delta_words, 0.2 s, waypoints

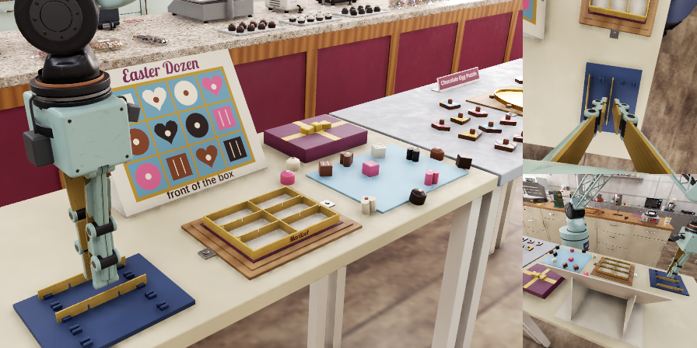R -222 434 634, 0 100 0, 65 0 -76, 16. Base. Camera 503, 0 42 91, 100 0 0

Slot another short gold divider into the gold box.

R left 2 down 24
